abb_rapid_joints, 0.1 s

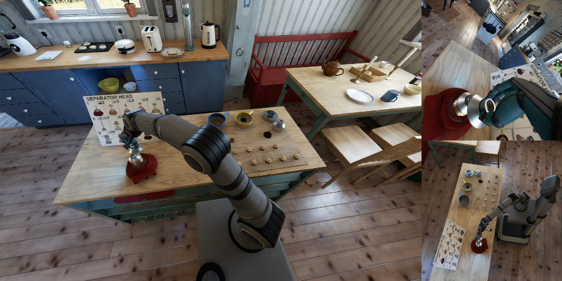R joints -45 37 1 74 13 34 -21, 443 444 199, -1 -1 -100, 52 85 -1, 22, tips 13 20 104, 20 55 105, 6 56 105. Torso joints 559. Base. Head -8 52. Camera 14 149 725, 61 -9 -79, -15 -99 0
MoveAbsJ [-45.2,37.1,0.6,74.0,13.1,34.0,-21.4], vmax, fine, tool0;
g_MoveTo 22.3;
Set_thumb [13.1,20.4,104.2];
Set_index [19.9,54.7,105.2];
Set_middle [5.5,56.0,105.2];
Set_torso [559.5];
Set_base [0.0,0.0,0.0];
Set_head [-8.5,52.0];

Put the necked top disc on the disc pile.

MoveAbsJ [-48.0,43.2,0.4,66.6,11.8,34.4,-19.5], vmax, fine, tool0;
g_MoveTo 7.9;
Set_thumb [14.7,30.7,101.8];
Set_index [19.2,49.5,103.9];
Set_middle [5.4,51.6,103.9];
